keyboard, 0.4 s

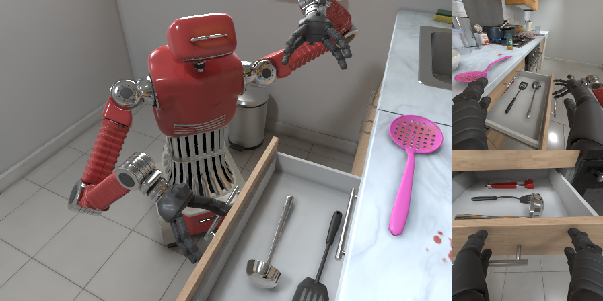R -40 650 425, 76 53 -37, -44 0 -90, 126, tips 18 -75 147, 18 75 146, -18 74 147, -18 -74 147. L 227 333 729, -13 30 -94, -99 -1 14, 126, tips 18 74 147, 18 -74 147, -18 -74 147, -18 74 147. Camera 1342, 0 67 75, 100 0 0

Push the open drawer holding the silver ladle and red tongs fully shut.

R> d77 s38 x8 thumb -1 1 0 index 0 -2 1
